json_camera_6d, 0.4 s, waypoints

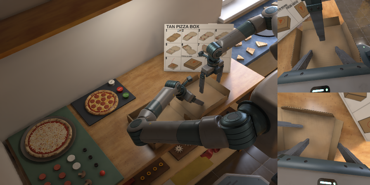R 421 -41 1725, 8 70 71, 81 -46 37, 128. L 328 33 1703, 59 23 78, 59 54 -60, 100. Base. Camera 1279, -9 -70 -71
{"right": {"position": [0.421, -0.041, 1.725], "rotation": [-0.583, -0.543, 0.604, 0.809, -0.457, 0.370], "gripper": 0.128}, "left": {"position": [0.328, 0.033, 1.703], "rotation": [0.556, -0.810, -0.186, 0.586, 0.541, -0.604], "gripper": 0.100}, "base": [0.000, 0.000, 0.000]}

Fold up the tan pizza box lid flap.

{"right": {"position": [0.395, -0.029, 1.713], "rotation": [-0.586, -0.540, 0.604, 0.808, -0.441, 0.390], "gripper": 0.128}, "left": {"position": [0.332, 0.044, 1.714], "rotation": [0.563, -0.807, -0.177, 0.584, 0.541, -0.606], "gripper": 0.100}, "base": [0.000, 0.000, -0.001]}
